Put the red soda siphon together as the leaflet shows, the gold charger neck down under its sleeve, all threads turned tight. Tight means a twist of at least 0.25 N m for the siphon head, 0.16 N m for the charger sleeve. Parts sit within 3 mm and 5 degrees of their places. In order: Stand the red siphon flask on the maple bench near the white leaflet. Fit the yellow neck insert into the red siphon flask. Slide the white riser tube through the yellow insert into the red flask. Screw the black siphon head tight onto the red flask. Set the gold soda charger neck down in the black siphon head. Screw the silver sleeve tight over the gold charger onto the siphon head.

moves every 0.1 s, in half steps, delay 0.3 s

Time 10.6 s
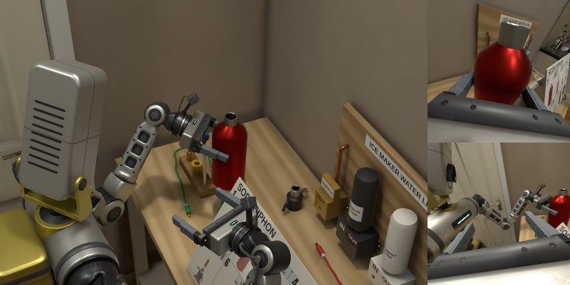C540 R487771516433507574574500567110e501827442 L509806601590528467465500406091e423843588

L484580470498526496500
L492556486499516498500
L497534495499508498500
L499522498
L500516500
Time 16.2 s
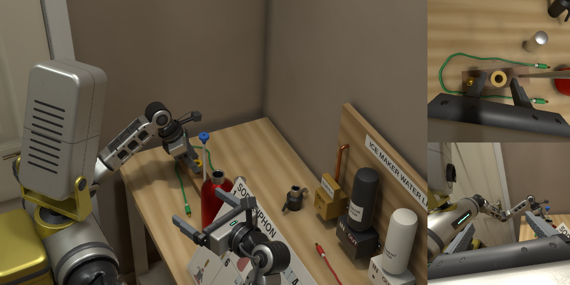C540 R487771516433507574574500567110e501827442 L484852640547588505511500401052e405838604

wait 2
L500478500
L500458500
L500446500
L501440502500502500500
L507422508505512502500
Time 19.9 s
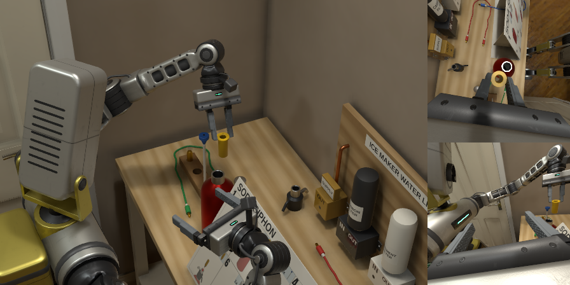C540 R487771516433507574574500567110e501827442 L502792597512589455403501476031e432778622

hold
hold
hold
hold
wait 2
L500502484
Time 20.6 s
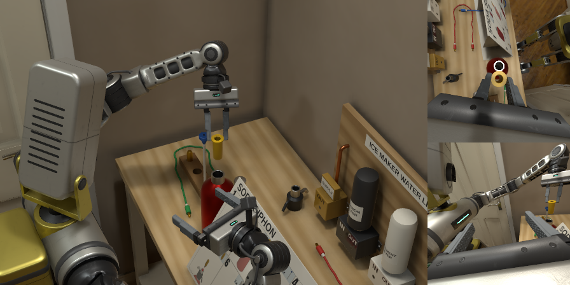C540 R487771516433507574574500567110e501826441 L499792596503588453400500494031e432773621

L499506466
L500508459
L501510461
L500512470
L499514482
L501514493
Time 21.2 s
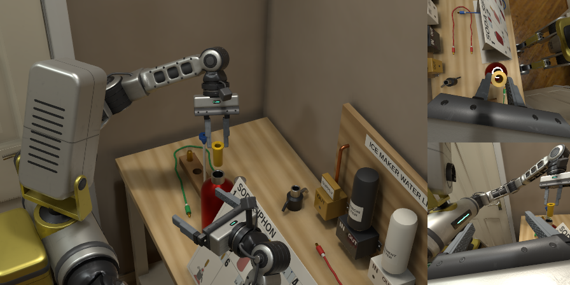C540 R487771516433507574574500567110e501826442 L500793589503588453400500494031e432774621

L499518498
L500522500
L500528500
L500538500
L501546502
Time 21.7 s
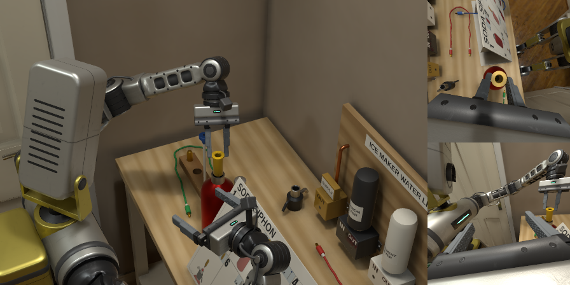C540 R487771516433507574574500567110e501826442 L500798585503588453400500494031e432777621

L501542502
L500536500
L500528500
L500518500
L500508500
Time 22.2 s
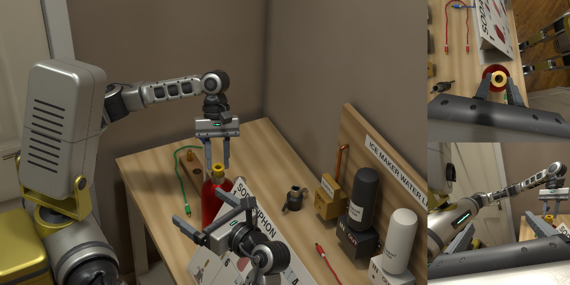C540 R487771516433507574574500567110e501826442 L500808586503588453400500494031e431782622

L500504500
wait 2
L502502499502500499521
hold
L500502500500500500500
hold
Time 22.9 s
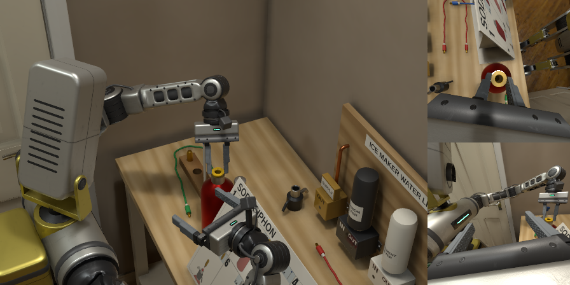C540 R487771516433507574574500567110e501826442 L500811586503588453400500494031e430784623

L499488503
L499468507503498501500
L499456519513490507500
L500454537528480514500
L499466556540472519496e516440487
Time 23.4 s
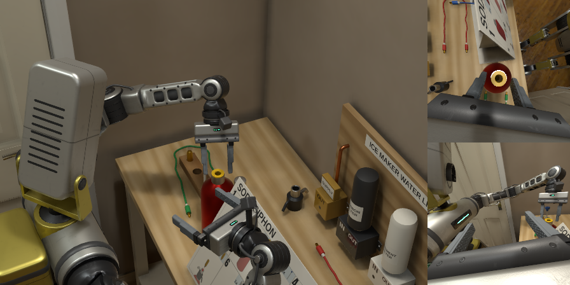C540 R487771516433507574574500567110e501826442 L500811586503588453400500494052e430784623

L496480571545468519500e501432490
L491494583547468515500e493432492
L487502592549468514500e489440492
L482508595548470512500e488458495
L474514594545472512500e487476501
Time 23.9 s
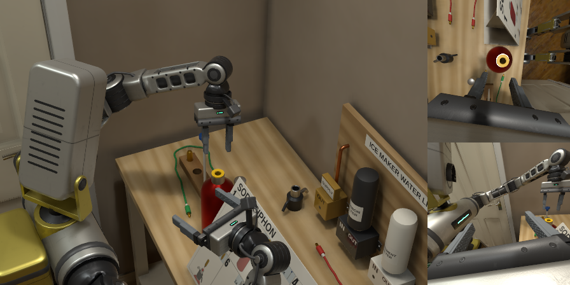C540 R487771516433507574574500567110e501826442 L499801598497598479404491473048e433770620

L474518581537478509500e488482502
L477518558526486506500e486486503
L486512533516494505500
L493506513
hold
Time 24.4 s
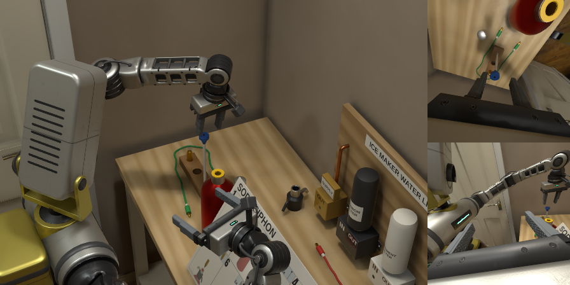C540 R487771516433507574574500567110e501826442 L493804622486597518416498446048e430760620

hold
hold
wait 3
L500518504
L499536507
L498540505
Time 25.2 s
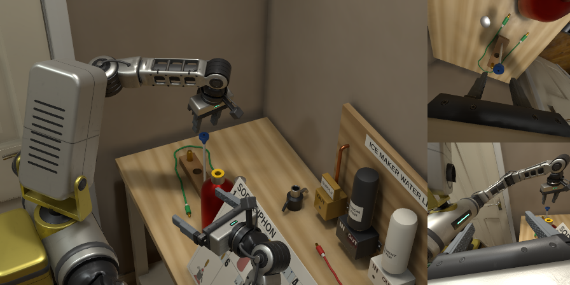C540 R487771516433507574574500567110e501826442 L491805627483595525418500443048e429759620

L497532504
L499524503
L499520503
L498512501
hold
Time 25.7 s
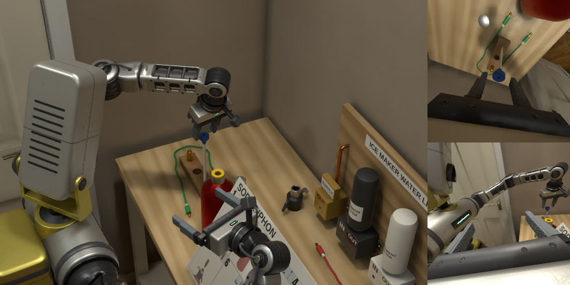C540 R487771516433507574574500567110e501826442 L491813628483595525418500443048e428763621

hold
L500500500500500500473
hold
hold
hold
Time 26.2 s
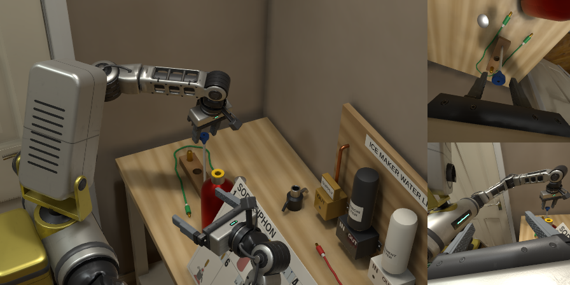C540 R487771516433507574574500567110e501826442 L490816628483595525418500443048e428764622

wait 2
L500478500
L500456500
L502442499
L503436496500506500500e500466488
L503422485502530499500e492450486
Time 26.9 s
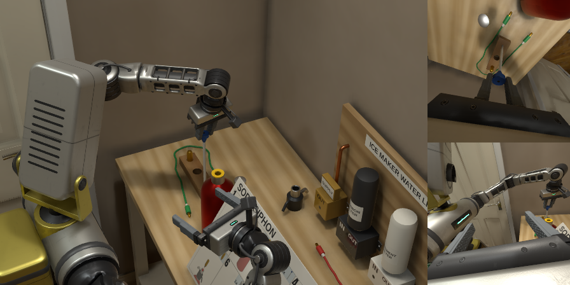C540 R487771516433507574574500567110e501827442 L490812628483595525418500443027e428763622

L503410469503554501500e484442484
L502408451505572504500e481436478
L502412437504580507500e481440478
L499416428503582505500e478442476
L495418421500582504500e478448476
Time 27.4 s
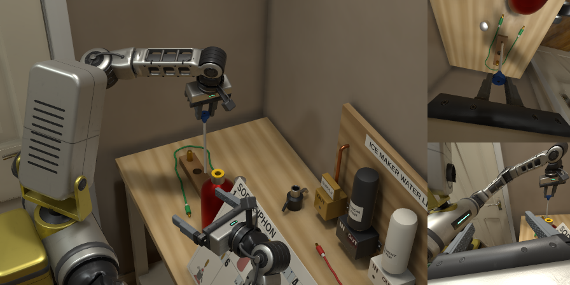C540 R487771516433507574574500567110e501827442 L491792623491595530405500469027e426753618

L493420417498582505500e480462481
L492424415496580505500e488472486
L490428416494576501500e489478488
L489434422493570499500e490484490
L491448439495554498500
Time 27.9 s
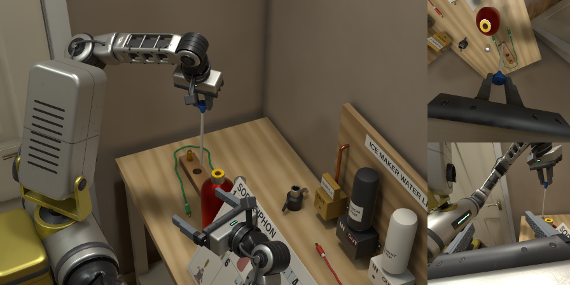C540 R487771516433507574574500567110e501827442 L490769602511595530411496545027e421738612

L496466459496534497500
L498484480497518499500
hold
hold
hold
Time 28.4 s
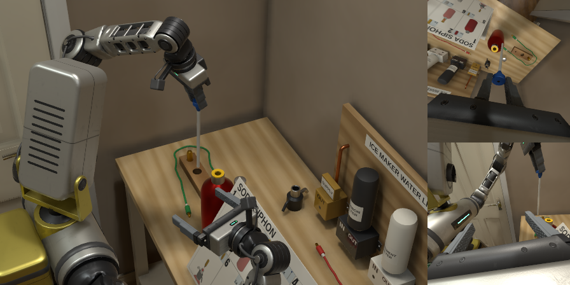C540 R487771516433507574574500567110e501827442 L488755585525595517444500583027e419734609

hold
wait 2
L513502499499500498500
L528504501
L535506501501500497500
L537506500
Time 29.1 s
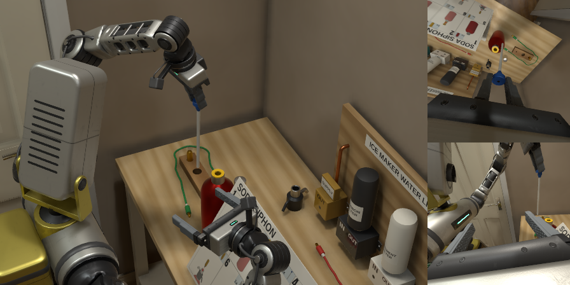C540 R487771516433507574574500567110e501826442 L489755585525596516445500583027e419734609

L533506502500500496500
L529510502
L519512501
L511510499
L504514500
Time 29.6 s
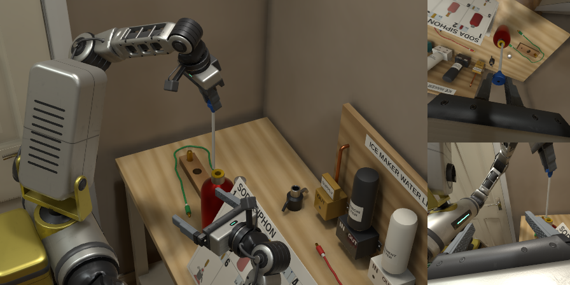C540 R487771516433507574574500567110e501826442 L498756586527595516445501583027e424734607

L502518499
L500522500
L500528500e496506509
L500544500e493510516
L498560501e493520520
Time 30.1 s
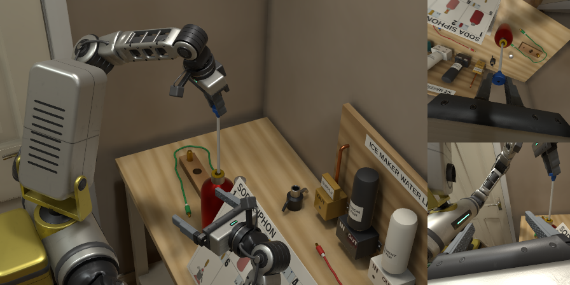C540 R487771516433507574574500567110e501826442 L500760586527595516445502583027e426736608

L500578500e497530524
L500592500e498534526
L500598500e500534525
L500598500e503536521
L500596500e503536519
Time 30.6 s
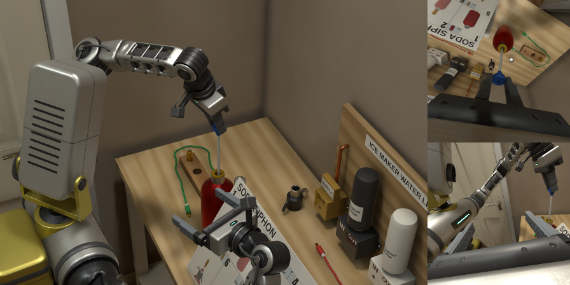C540 R487771516433507574574500567110e501827442 L500777586527595516445502583027e425741612

L500590500
L499574498
L499556498
L498538501
L500522500
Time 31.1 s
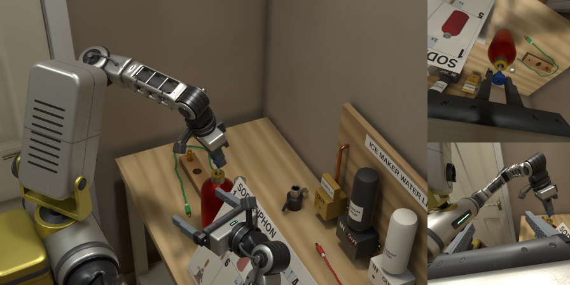C540 R487771516433507574574500567110e501826442 L500803586527595516445501583027e426751618

L500510500
hold
hold
L500500500500500500521
hold
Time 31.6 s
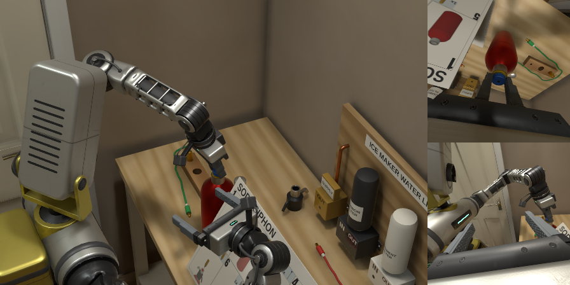C540 R487771516433507574574500567110e501826442 L500810586528595517445502583027e427755619

hold
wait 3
R499508510497502499500 L500488500498498501500
R498520526495508498500 L497468499
R499530539487518498500 L504456503495490498500
R500536546477530496500 L516458509486476496500e497484495
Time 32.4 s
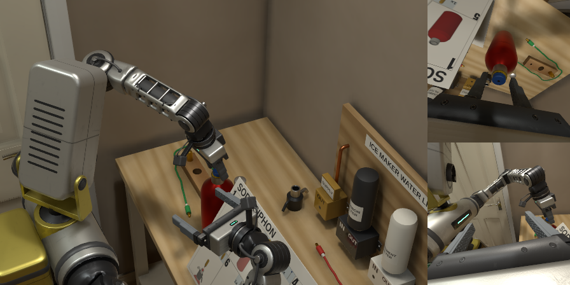C540 R487771516433507574574500567110e501826442 L500810586528595517445502583048e427755619

R504536548469538494500 L532476517478458494500e504494495
R509534545468542492500 L545500523470442491500e512510498
R511532544469544490500 L551520527464432493500e518522499
R511530544469546490500 L553530526460428494500e521528500
R511530544470546487500 L554534527461426496500e524532498
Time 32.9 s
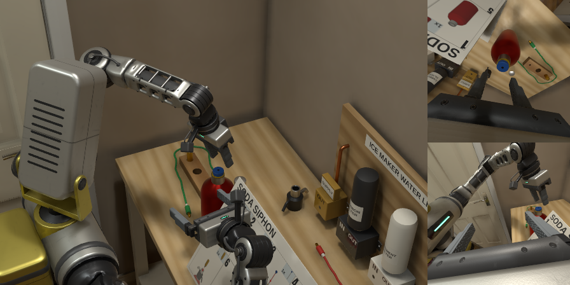C540 R487779527450522584587507550110e502824438 L503801588527595512431511571048e427752618

R512530546473544485500 L556540526461424496500e525530495
R512532546475544484500 L556544526461424496500
R512534546477546483500 L558546527464424497500
R507538546480546481500 L559550529464424497500
R506540547484546479500 L561556528463424495500
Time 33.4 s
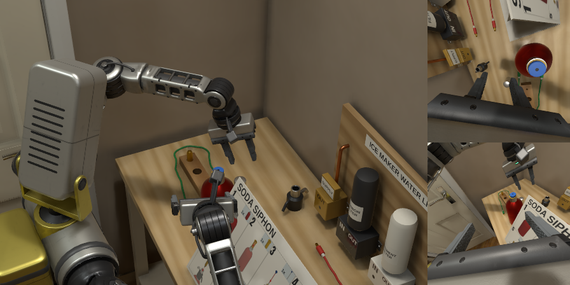C540 R490788539491550586600504508110e511810442 L518809595530595497405530503048e433759617

R502542549490548478500 L565560530464422493500e532540484
R499548551495550478500e495462610 L570562532465424490500e532540480
R494554551501548477500e489448604 L571564529465428487500
R491558553508548477500e474450610 L569566530468434483500
R487564555519548480500e458460615 L559560524473446485500
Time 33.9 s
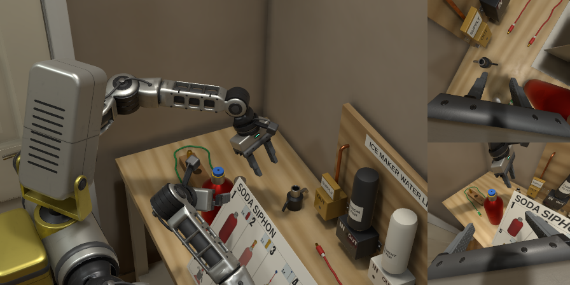C540 R491799553537560571593484466110e515801469 L535824603539591488431520430048e441770614

R484570557529548482500e444476613 L542546518480460488500
R479574557536544487500e428488610 L525528509488476491500
R476574556541538491500e419488602 L511510503
R480564547538530495500e424490581
R488548532531520499500e442500553
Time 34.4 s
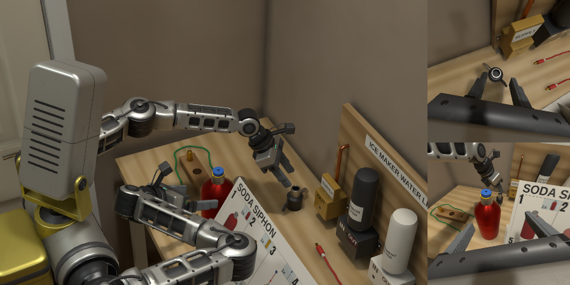C540 R488815568576542550562476426110e506790500 L551840611556582490481501402048e449784607

R495530519519512501500e465504528
R499514507508504502500
hold
hold
hold
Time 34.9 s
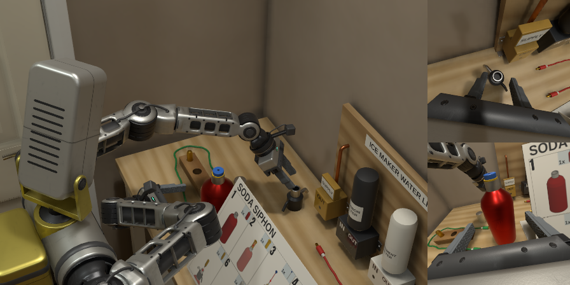C540 R484830579589524539540499408110e488788518 L552842611558581491485500401048e450785607

hold
hold
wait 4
R517504506e499488503 L504520500
R535510513e503476501 L509540500
R544512517 L511544499
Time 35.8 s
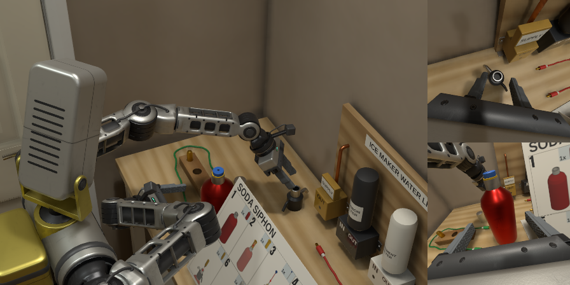C540 R484830579589524539540500408110e489789518 L552842611558581491485500401048e450785607

R546512518 L508532498
R545512519 L504526500
R542512518 L504520500
R535510513
R525508509 L502502499
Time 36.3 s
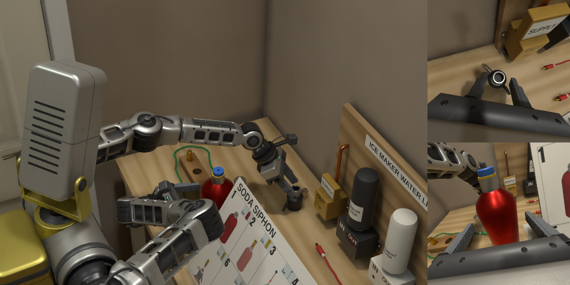C540 R494833583589524539540500408110e490786517 L554850611558581491485500401048e452791603

R518506508
R514504508
R507502505
R503500501
hold
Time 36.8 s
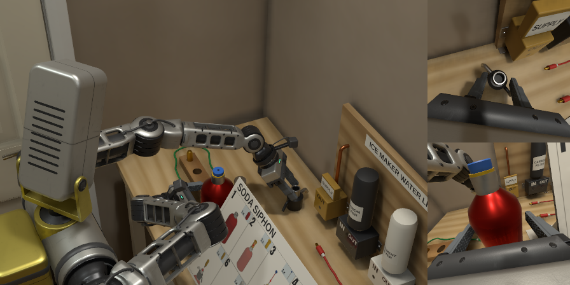C540 R502835586589524539540500408110e492786516 L555852611558581491485500401048e454793601

R500500500500500500460 L500500500500500500460
R500500500500500500460 L500500500500500500460
R500500500500500500460 L500500500500500500460
R499500498500500500490 L500500500500500500490
R499500498500500500490 L500500500500500500490
R500500500500502500490 L500500500500500500490
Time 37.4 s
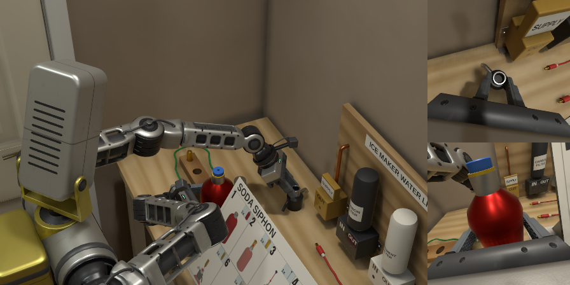C540 R503835587589524539540500408091e492787516 L555852611558581491485500401026e454793601

hold
R500500500500500500500
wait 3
L498484501
L496468500503502501500
L480454504506508503500
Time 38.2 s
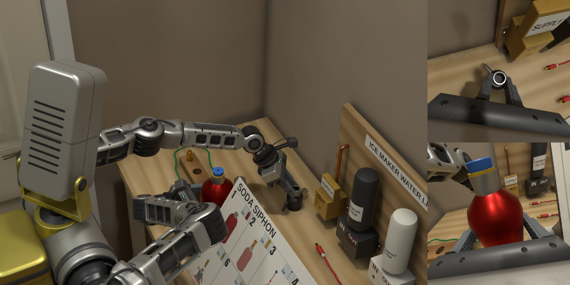C540 R502835587589524538540500408092e492787516 L555852611558581491485500401026e454793601

L460446506511518508500
L440434508520536516500e464440547
L425428505528552521500e464434538
L418424504527560524500e465438531
L412422503521562525500e468446525
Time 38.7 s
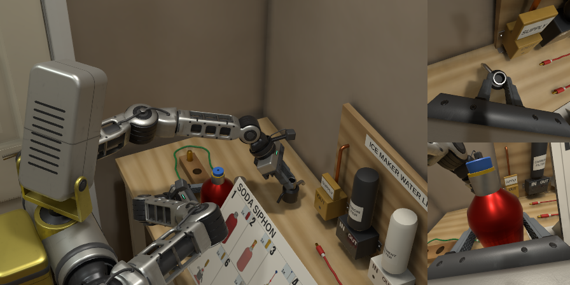C540 R502835587589524539540500408092e492787516 L550843611555583491479504402026e449786608

L413418500513562523500e468450520
L413416496503562521500
L413414491492562518500
L414414486483562511500
L419416478474560507500
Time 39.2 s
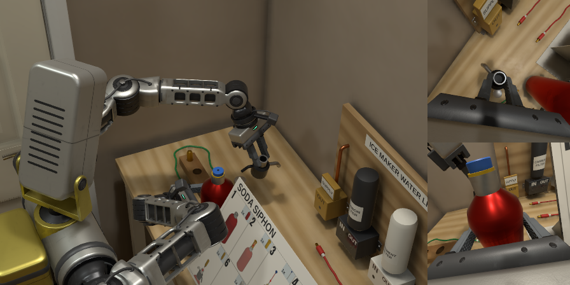C540 R502835587589524539540500408092e492786516 L528823612531594487430513430026e439770616

L424418471470556503500
L437424464468550500500
L451432456466544496500
L472452458473532497500e501496497
L488474466480522497500e509498495
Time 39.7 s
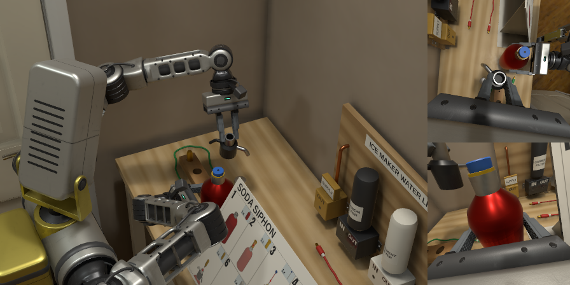C540 R502835587589524539540500408092e492786516 L505800607508592461403499477026e431764620

L497488479
hold
hold
hold
hold
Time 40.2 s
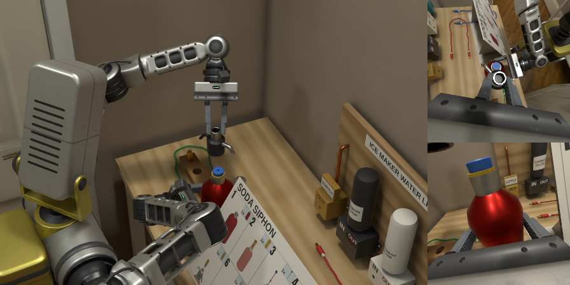C540 R502835587589524539540500408092e492786516 L498789598498581442400500503026e431764620

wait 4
L501502486499502498500
L501502472
L502504462
L503506460
L502508462
L501508470498500501500
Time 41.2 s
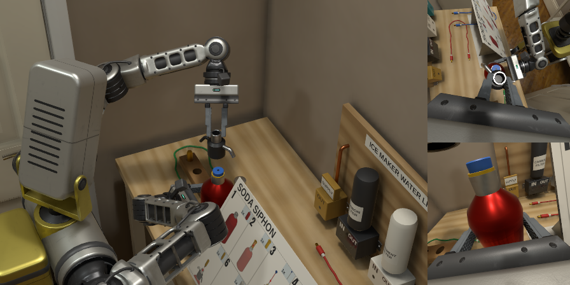C540 R502835587589524539540500408092e492786516 L499789595498581442400500504026e430764620

L502510478
L500512488
L500518496
L500524500
L500522500
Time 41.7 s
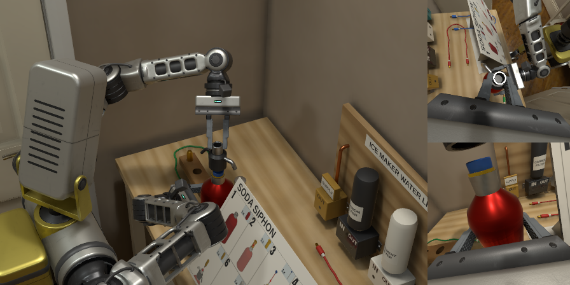C540 R502835587589524539540500408092e492786516 L499792586498581441400500504026e431765620

L500518500
L500514500
L500512500e498498501
L500512500
L500510500
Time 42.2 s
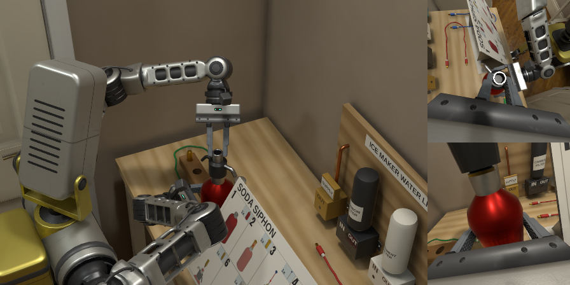C540 R502835587589524539540500408092e492786516 L499797585498581441400500504026e430768621

hold
hold
L500504500500500500522
hold
hold
